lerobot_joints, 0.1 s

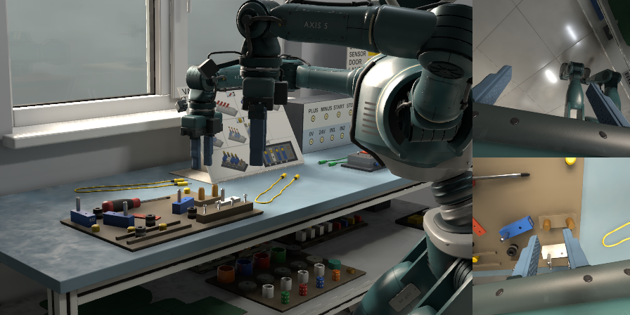R joints 93 38 -91 89 -87 91 82, 510 -182 115, -1 0 -100, -51 -86 1, 35. L joints -5 116 21 114 119 -93 30, 348 370 259, 0 0 -100, 0 -100 0, 110. Torso joints 299. Base. Camera 300 1456 475, 7 -98 -21, -100 -8 1
{"right_j1.pos": 93.3, "right_j2.pos": 37.6, "right_j3.pos": -91.4, "right_j4.pos": 88.7, "right_j5.pos": -87.2, "right_j6.pos": 91.0, "right_j7.pos": 81.5, "right_grip.pos": 32, "left_j1.pos": -4.7, "left_j2.pos": 115.7, "left_j3.pos": 20.7, "left_j4.pos": 113.7, "left_j5.pos": 119.5, "left_j6.pos": -92.7, "left_j7.pos": 30.3, "left_grip.pos": 100, "t1.pos": 298.9, "forward.pos": 0.0, "left.pos": 0.0, "turn_left.pos": 0.0}

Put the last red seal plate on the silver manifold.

{"right_j1.pos": 91.9, "right_j2.pos": 29.5, "right_j3.pos": -91.4, "right_j4.pos": 78.8, "right_j5.pos": -88.5, "right_j6.pos": 89.8, "right_j7.pos": 68.8, "right_grip.pos": 32, "left_j1.pos": -4.6, "left_j2.pos": 115.7, "left_j3.pos": 20.7, "left_j4.pos": 113.7, "left_j5.pos": 119.6, "left_j6.pos": -92.7, "left_j7.pos": 30.3, "left_grip.pos": 100, "t1.pos": 298.9, "forward.pos": -0.2, "left.pos": -0.2, "turn_left.pos": 0.0}
